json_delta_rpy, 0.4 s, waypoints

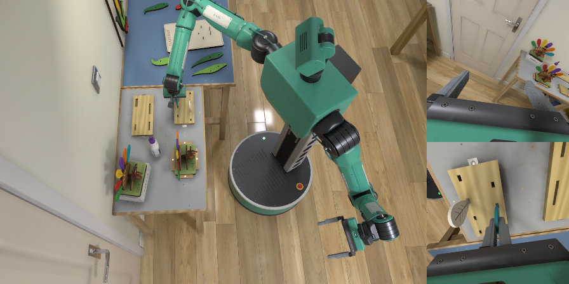R 429 -447 103, -7 -11 -99, 87 -50 -1, 5. L 319 520 403, 82 -35 -45, -29 -94 19, 110. Base. Camera 776 442 1734, -22 -33 -92, -85 53 1

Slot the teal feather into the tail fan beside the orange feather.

{"right": {"position": {"x": 5.4, "y": 13.1, "z": 36.7}, "rotation": {"roll": 6.3, "pitch": -3.6, "yaw": -0.2}, "grip": 0.00}, "left": {"position": {"x": -0.1, "y": 0.0, "z": 0.0}, "rotation": {"roll": 0.0, "pitch": -0.1, "yaw": 0.0}}, "base": {"forward": 0.1, "left": 0.2, "turn_left": 0.0}}
